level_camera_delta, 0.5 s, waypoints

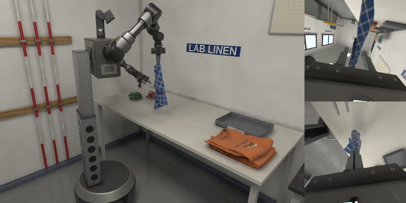R 53 259 1786, 2 100 -3, 88 0 47, 2. L -39 463 1896, 47 14 -87, 88 0 47, 41. Base. Camera 736, 0 32 95, 100 -1 0

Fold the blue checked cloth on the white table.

R500500500500500500498 L500500500 B500500500
